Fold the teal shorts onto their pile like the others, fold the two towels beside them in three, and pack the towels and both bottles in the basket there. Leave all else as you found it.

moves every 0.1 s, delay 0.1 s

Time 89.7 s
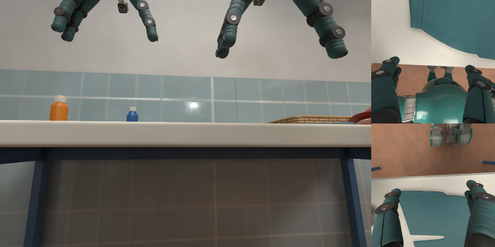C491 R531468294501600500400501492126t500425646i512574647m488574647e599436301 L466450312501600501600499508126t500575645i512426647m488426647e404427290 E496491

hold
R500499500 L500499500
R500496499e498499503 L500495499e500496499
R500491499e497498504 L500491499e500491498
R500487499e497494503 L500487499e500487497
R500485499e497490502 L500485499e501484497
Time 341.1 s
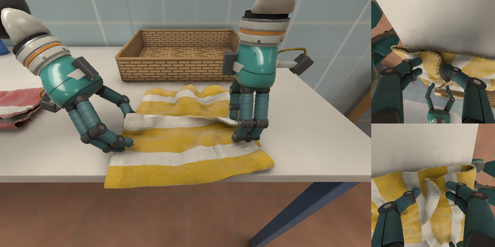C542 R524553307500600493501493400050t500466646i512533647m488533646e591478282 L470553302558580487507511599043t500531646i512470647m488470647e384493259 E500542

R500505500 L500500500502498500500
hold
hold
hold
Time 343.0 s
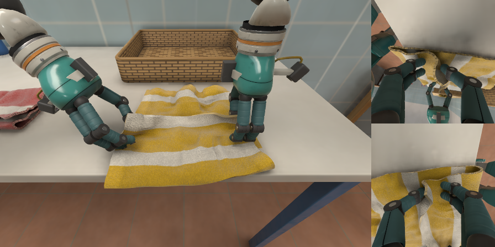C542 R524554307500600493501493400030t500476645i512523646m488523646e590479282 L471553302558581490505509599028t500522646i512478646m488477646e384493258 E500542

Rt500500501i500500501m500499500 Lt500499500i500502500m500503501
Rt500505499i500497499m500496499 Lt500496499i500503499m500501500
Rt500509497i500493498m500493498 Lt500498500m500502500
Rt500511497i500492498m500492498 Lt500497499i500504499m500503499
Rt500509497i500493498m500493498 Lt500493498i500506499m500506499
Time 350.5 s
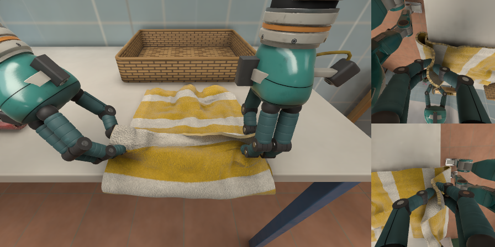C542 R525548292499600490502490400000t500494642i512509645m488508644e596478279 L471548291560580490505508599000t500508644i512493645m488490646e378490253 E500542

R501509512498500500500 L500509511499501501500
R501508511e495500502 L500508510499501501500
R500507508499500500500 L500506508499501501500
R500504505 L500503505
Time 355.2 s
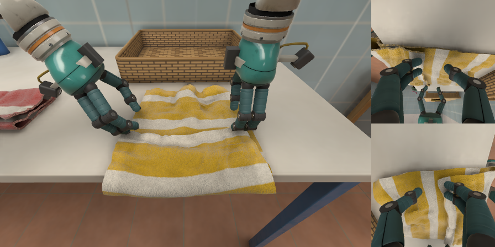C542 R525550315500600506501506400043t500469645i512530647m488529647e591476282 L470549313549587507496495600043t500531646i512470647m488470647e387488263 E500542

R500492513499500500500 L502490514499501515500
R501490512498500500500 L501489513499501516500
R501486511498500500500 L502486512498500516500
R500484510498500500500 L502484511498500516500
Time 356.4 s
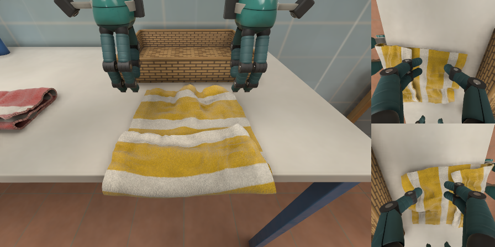C542 R525535325500600500502500400043t500469645i512530647m488529647e587469285 L471536324500600499498501600043t500531646i512470647m488470647e410472282 E500542

B501500500
B508500500
B518500500
B522500500
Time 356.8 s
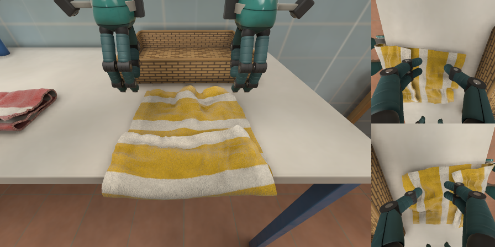C541 R525535325500600501502501400043t500469645i512530647m488530647e587469286 L471535324500600500498500600043t500531646i512470647m488470647e410472283 E500542

B516500500
hold
hold
hold
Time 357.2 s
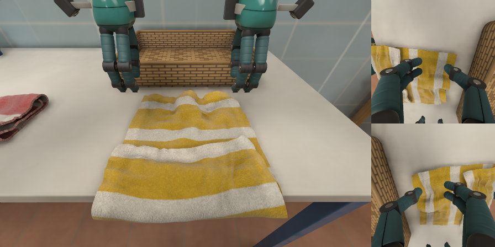C542 R525535325500600500502500400043t500469645i512530647m488529647e587469285 L471535324500600500498500600043t500531646i512470647m488470647e410472282 E500542

hold
hold
hold
hold
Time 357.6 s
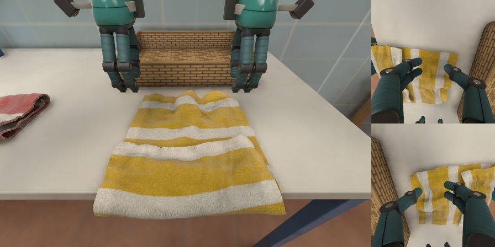C542 R525536324500600500502500400043t500469645i512530647m488529647e587469284 L471536324500600499498501600043t500531646i512470647m488470647e410472282 E500542

hold
hold
R500500502t500501500i500499500 L500500502t500499500i500501500m500501500
R499501506 L502500507
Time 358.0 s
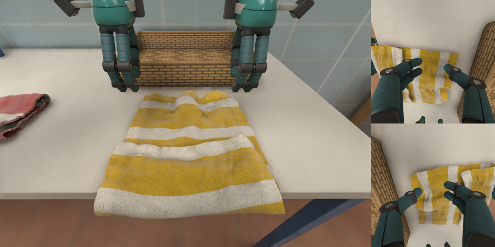C542 R525536325500600500501500400043t500469645i512530647m488529647e587469285 L471536324500600500498500600043t500531646i512471647m488470647e410472282 E500542

R498501512m500499500 L504501513t500497500i500503500m500503500
R498504520500499500500t500504499i500496499m500496499 L506503520t500496499i500503499
R498506524t500503500i500496500m500496500 L507505526t500496500i500504500m500503500
R497508523500499500500t500505499i500496499m500496499 L506507526t500496499i500503499m500503499
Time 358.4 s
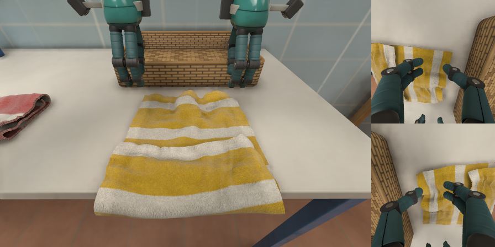C542 R524537332500600500502500400037t500472645i512527647m488527646e582471286 L473537332500600499498501600037t500527645i512474646m488473647e417473285 E500542

R497509521t500510497i500492498m500492498 L505509522501500500500t500491498i500507499m500506499
R498510516501499500500t500501500i500499500m500499500 L505510517t500498500i500501500m500501500
R499512511501498499500t500505499i500495499m500495499 L504512512t500494498i500505499m500505499
R500514507t500499502i500500501m500500501 L502514507t500502501i500500501m500501501
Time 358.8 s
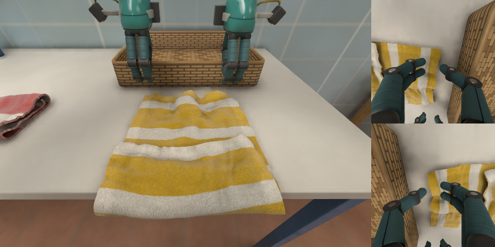C542 R523541339500600500504500400028t500477644i512522646m488523646e576472287 L475541340500600499498501600028t500522645i512477646m488476646e424474286 E500542

R499515504t500503500i500498500m500498500 L501516504t500498500i500502500m500502500
R500517501t500498501i500501501m500501501 L500519502t500503502i500499501m500500501
R500518500 L500521500t500502501
R500516500t500498501 L500519500
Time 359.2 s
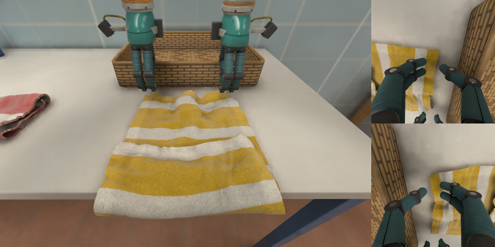C542 R523549341500600500505500400027t500478645i512522646m488522646e573477287 L475550341500600499498501600027t500522646i512478647m488478647e427479286 E500542

R500512500 L500514501
R500507500 L500508500
hold
hold
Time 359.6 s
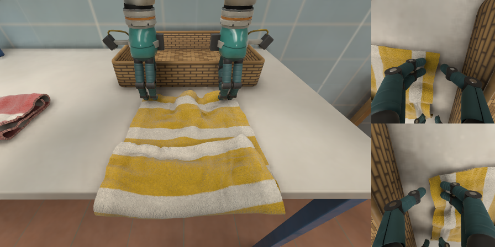C542 R523552341500600500504500400028t500477646i512522647m488522646e572479287 L475554341500600500498500600028t500523646i512478647m488478647e428481286 E500542

R500500500
R500501500 L500501500
R500503500 L500502500
R500503500 L500503500
R500503500 L500503500
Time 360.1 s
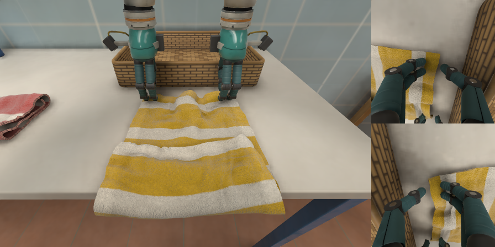C542 R523553341500600500504500400028t500477646i512522647m488522646e572480287 L475554341500600500498500600028t500523646i512478647m488478647e428481286 E500542

R500503500 L500503500
R501503500 L500503500
R501503500 L500503500
R500503500 L500503500
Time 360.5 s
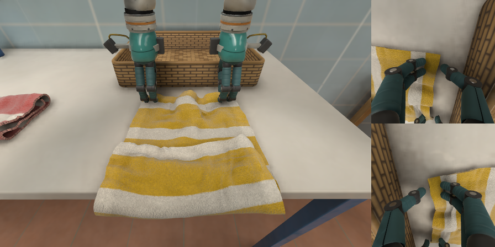C542 R523554341500600500505500400028t500477646i512522647m488522646e571480287 L475556341500600500498500600028t500523646i512478647m488478647e429482286 E500542

R500503500 L500503500
R500503500 L500503500
R500503500 L500503500
R500503500 L500503500
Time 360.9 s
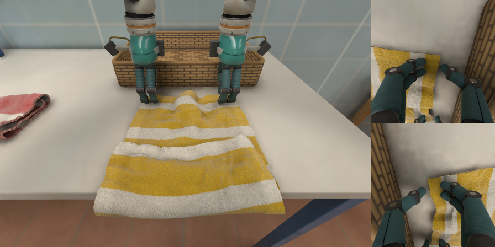C542 R523556341500600500504500400028t500477646i512522647m488522646e571481287 L475557341500600500498500600028t500523646i512478647m488478647e429482285 E500542

R500502500 L500503500
R500503500 L500503500
L500503500
hold
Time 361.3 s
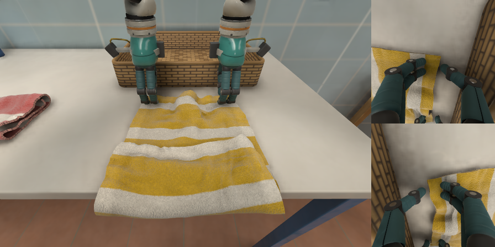C542 R523556341500600500504500400028t500477646i512522646m488522646e571481287 L475558341500600499498501600028t500523646i512478646m488478646e429483285 E500542

L500503501
Rm500500501
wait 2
Rt500502499i500500501m500499500 Lt500498499i500501500m500501500
Rt500506498i500496499m500496499 Lt500493498i500505499m500504499
Rt500502500i500499500m500498500 L500502501t500497500i500502500m500501500
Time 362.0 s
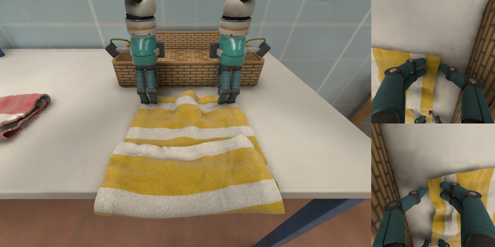C542 R523556341500600500504500400026t500478645i512521646m488521646e571481287 L475558341500600499498501600027t500522645i512478646m488478646e430483286 E500542

Rt500506499i500496499m500495499 Lt500494498i500505499m500505499
Rt500499501i500500501m500500501 Lt500502501i500500501m500500501
Rt500502500i500499500m500499500 Lt500499500i500501500m500501500
Rt500504499i500496500m500496500 Lt500497500i500503500m500502500
Ri500497499m500496499 Li500503499
Rt500507498i500494499m500494499 Lt500492498i500506499m500506499
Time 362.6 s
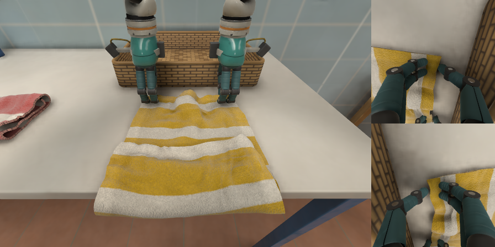C542 R523556341500600500504500400019t500482645i512518646m488518646e571481287 L475558341500600499499501600019t500518645i512481646m488481646e430483286 E500542

R500502501t500507497i500493498m500494498 L500503501t500491497i500508498m500508498
Rt500505499i500495499m500495499 Lt500493498m500506499
R500502500t500501500i500498500m500498500 Lt500498500i500503500
R500502500t500498502i500500501m500500501 L499502500t500501501m500500501
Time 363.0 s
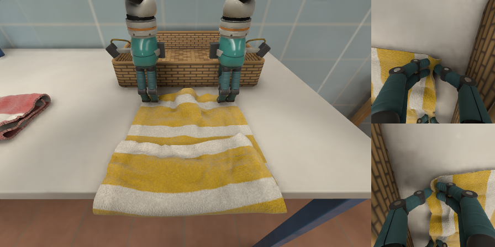C542 R523557341500600500504500400005t500490642i512512644m488512644e571482287 L475558341500600499498501600004t500509642i512488644m488487644e430483285 E500542

Ri500501501m500501501 Lt500502501i500500501
R500503501t500497501i500502501 L499503500t500503501i500499501m500499501
Rt500498501 L499504500500500500500t500503501m500498501
Rt500498501i500502501m500502501 Li500498501
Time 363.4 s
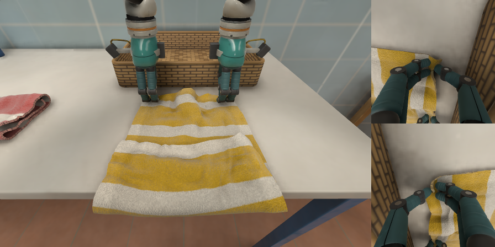C542 R523557341500600500504500400008t500487644i512513645m488512645e571482287 L475558341500600500499500600006t500511643i512488645m488488645e429483285 E500542

Rt500498501 Lt500502501
R500503500t500500501i500501501m500501501
Lt500502501i500497501
Rt500504498i500498500m500498500 L499503500t500500501i500499501
Rt500509496i500495499m500494499 Lt500495498i500502500m500502500
Rt500510495i500493498m500493498 Lt500489495i500506498m500506498
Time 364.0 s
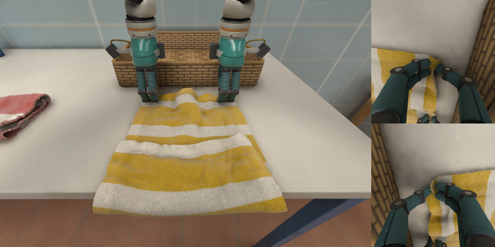C542 R523557341500600500504500400006t500488644i512512645m488511645e571482287 L475558341500600500499500600008t500513645i512488645m488488645e429483285 E500542

R500502501t500507497i500495499m500495499 Lt500489495i500507498m500507498
Rt500511495i500491497m500491497 Lt500486494i500511496m500510497
Rt500513494i500490497m500490496 L499502501t500485493i500512495m500511496
Rt500518491i500487495m500486494 Lt500483491i500514494m500513495
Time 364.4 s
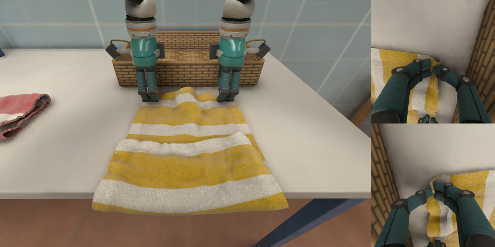C542 R523557341500600500504500400000t500492643i512508644m488509644e571482287 L475558341500600500499500600000t500507643i512492644m488491644e429483285 E500542

Rt500519490i500486494m500485494 L500503501t500482490i500515494m500514494
Rm500484493
Rt500516491i500486494m500488495 Lm500515494
R500503500i500485493m500491496 Lt500482489i500515493
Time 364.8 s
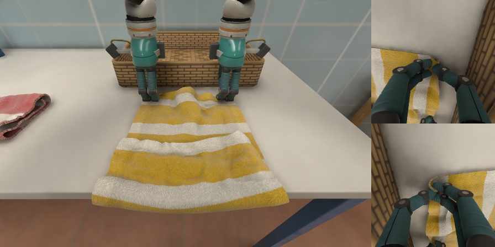C542 R523557341500600500504500400000t500498641i512507644m488500642e571482287 L475558341500600500499500600000t500506643i512492644m488492644e429483285 E500542

L499503500
Rt500515491i500484493
Rm500491495 L499503501500500500500
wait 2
R501499500t500516491 L499499499
R501495498 L498495497
R501489496 L498489496t500481489
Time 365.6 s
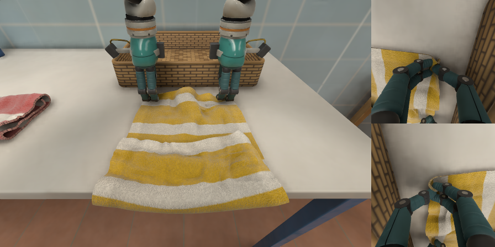C542 R523556341500600500504500400000t500498641i512506644m488500642e571482287 L475557341500600500499500600000t500506643i512493644m488492644e429483285 E500542

R502484495500501501500i500484492m500490495 L498484494i500515493
R502484493 L498483492
R502486492 L497485491
R501486492500501500500m500489495 L498486491500500500500
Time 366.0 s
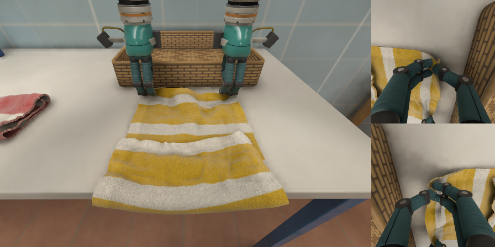C542 R524550338500600500504500400000t500499641i512506645m488501642e576479287 L474551338500600500499500600000t500506643i512493644m488492644e424480285 E500542

R501486491 L498487490501500500500
R501487489501501500500t500516490 L498487488501500500500
R501487487502501500500i500483492 L497487486502500500500
R501488486502500500500 L497488486502500500500
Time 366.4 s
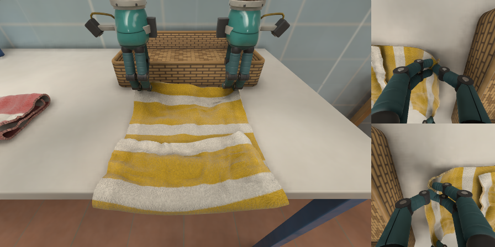C542 R524544334500600502502502400000t500499641i512506645m488500643e581475286 L473544333500600502499498600000t500506643i512493644m488492644e418477284 E500542

R501489486502500500500 L498489485501500500500
R501490486502501500500 L498490485501500500500
R501490485502501501500m500489494 L498491484502500500500
R501492484502500501500 L498493484502500500500
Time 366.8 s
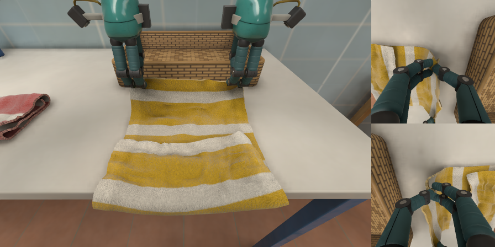C542 R525538327499600506501506400000t500499641i512506645m488500643e588472284 L472539326500600507499493600000t500507643i512493644m488492644e411473282 E500542

R501493484502500500500 L499493483502500500500
R501494484502500500500e510493496 L498494483503500500500
R501494483503500500500 L498494482503500500500
R501494482503500500500 L499495482503500500500
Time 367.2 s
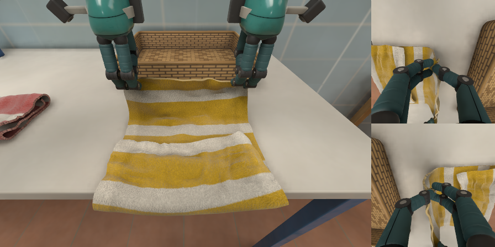C542 R526535320499599511502511401000t500499641i512506645m488500643e593470282 L472535319500599511499489599000t500507643i512493644m488492644e405472280 E500542

R501495481503500500500 L499496482503500500500
R501496482503500500500 L499497482503500500500
R500498482503500500500 L499497481503500500500
R500500482503500500500 L500499481503500500500
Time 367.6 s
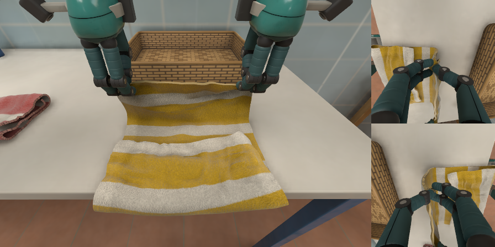C542 R526533313499599515502515401000t500499641i512506645m488500643e596469280 L472534312500599516499484599000t500507643i512493644m488492644e402471279 E500542

R500501482503500500500 L500502482503500501500
R500503482502500500500 L499504482502500501500
R500505483502500500500 L499506482502500500500
R500507483503500500500 L500508482503500500500
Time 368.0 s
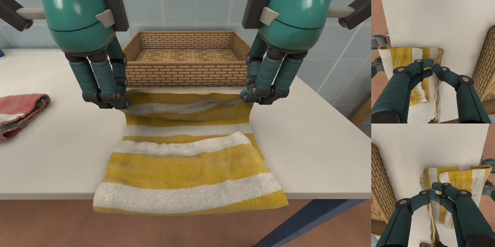C542 R526534304499598520502520402000t500499641i512506645m488500643e599470279 L472535303500598521499479598000t500507643i512493644m488492644e399472277 E500542

R500508483503500500500 L500509482503500500500
R500509483503500500500 L500509483502500500500
R500509483 L500510484502500500500
R499509484502500500500 L500510485502500500500
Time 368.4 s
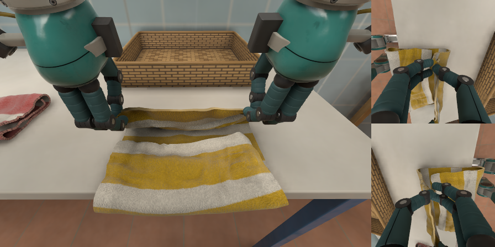C542 R526538297499597524502524403000t500499641i512506645m488500643e601472278 L472539296500597525499475597000t500507643i512493644m488492644e398475276 E500542

R499510486502500500500 L500510485502500500500
R500511486502500500500 L500511486502500500500
R500512486 L500513487502500500500
R500514487501500500500 L499514487
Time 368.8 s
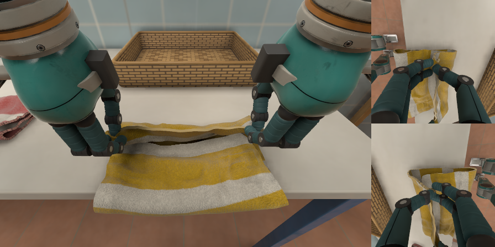C542 R526542290499596527502527404000t500499641i512506645m488500643e600476277 L472544289500596528498472596000t500507643i512493644m488492644e398480275 E500542

R500514489501500500500 L499514488501501500500
R500512491501500500500 L500512491
R500509493 L500509494501500500500
R500505496 L500505497
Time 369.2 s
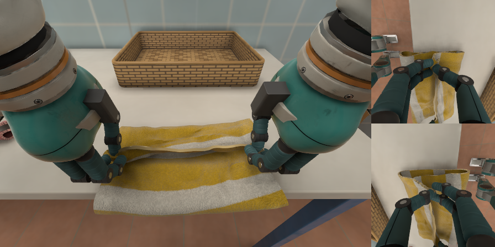C542 R526547286499596529501529404000t500499641i512506645m488500643e600481276 L472549285500596529499471596000t500507643i512493644m488492644e398484274 E500542

hold
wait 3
R501500499 L500501499
R502500497499500500500 L500501498499500500500
R503500494498500500500 L500501498498500500500
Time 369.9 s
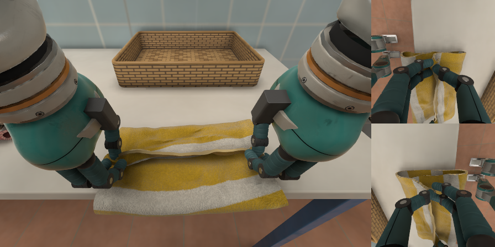C542 R527548285499596528501528404000t500499641i512506645m488500643e601481276 L472549285500596529499471596000t500507643i512493644m488492644e398485273 E500542

R503500492497500500500 L500501498497500500500
R503501492497500500500 L500502497497500500500
R503501493497501500500 L499502497497500501500
R503501492496501499500 L500501498497500501500
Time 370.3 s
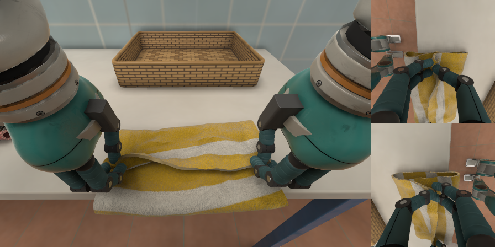C542 R528548282499597524501524403000t500499641i512506645m488500643e602481275 L472550284499597524499476597000t500507643i512493644m488492644e399485273 E500542

R503502492496500499500 L500501498497500500500
R503502493497500500500 L500502497
R504503493497500500500 L499502497498500500500
R504503493496500500500 L499501498497500500500
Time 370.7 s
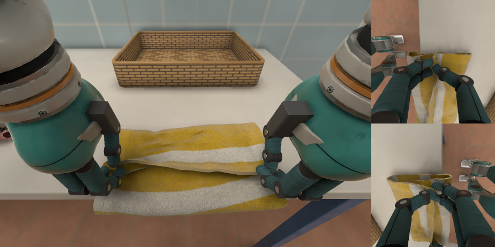C542 R529549279500598519501519402000t500499641i512506645m488500643e602481275 L472551283499598521499479598000t500507643i512493644m488492644e398485273 E500542

R503504493496500500500 L499501499497500500500
R503503495497500500500 L499502499498500500500
R502502496 Lm500515493
R501501498 L500500499
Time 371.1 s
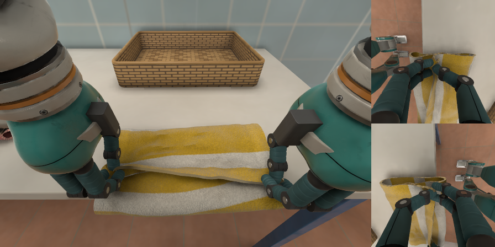C542 R531550276500599515501515401000t500499641i512505645m488500643e604481274 L472551282500598518499482598000t500507643i512493644m488492644e398485273 E500542

R501501499
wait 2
Lt500481489
Rt500510495i500489495m500494497 Lt500487493i500510496m500510496
Rt500498501i500499499m500504501 Lt500498499i500501500m500502500
Rt500489504i500506502m500511504 Lt500506502i500495502m500496502
